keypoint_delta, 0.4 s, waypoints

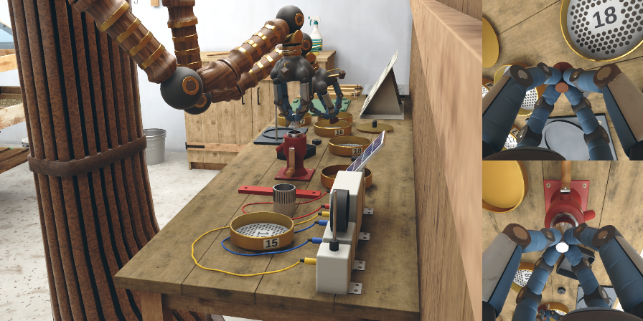R 151 360 1633, 4 100 -1, -48 3 87, 12, tips 0 -16 178, 16 0 179, 0 16 178, -16 0 179. L 311 428 1952, 40 90 17, 14 12 -98, 11, tips 0 15 178, 15 0 178, 0 -15 179, -15 0 178. Camera 555, -1 29 96, 100 4 0

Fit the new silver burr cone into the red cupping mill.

R499511501496500509508500489t500511494i482500490m498484491r517497490 L500500500499499510502501490t501480487i471503481m501530480r528500481
